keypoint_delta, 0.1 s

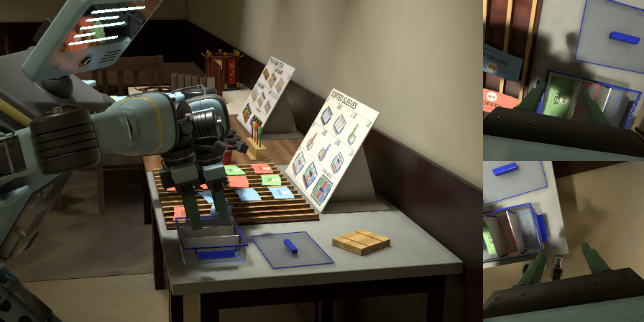R -100 489 1461, 19 98 2, 21 -2 -98, 68. L -49 556 1714, 20 98 1, 18 -3 -98, 68. Base. Camera 625, 0 25 97, 100 0 0

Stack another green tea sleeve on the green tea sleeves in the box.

R500500500 L507481520504499502493500500 B500500500
